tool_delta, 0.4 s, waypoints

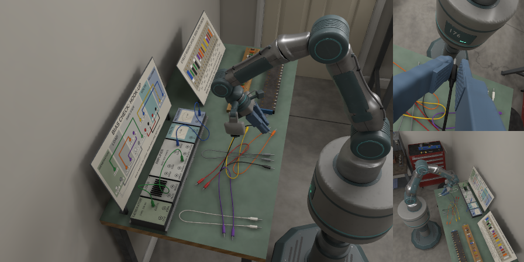R 201 1041 967, 61 77 -17, -19 -7 -98, 10. Base. Camera 1328, -4 73 68, 100 5 0

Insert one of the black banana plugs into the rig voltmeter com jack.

R554506414502470503490
